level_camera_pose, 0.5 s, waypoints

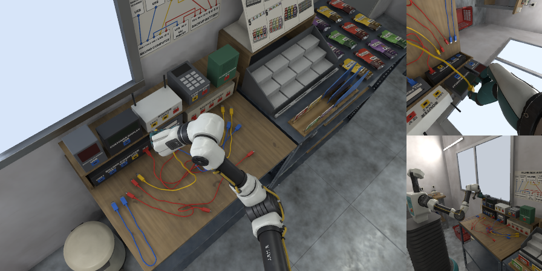R -102 819 477, -43 55 71, -69 31 -66, 4, tips 15 33 124, 16 58 126, 7 45 62, -10 43 56, -22 42 51. Base. Camera 1967, 4 86 51, 100 -5 0
R475705369457555571431531434004t500500500i500500500m500500500r500500500l500500500 B500500500

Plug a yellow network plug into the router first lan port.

R481732383462575554432516429000t502514495i503486495r500499500
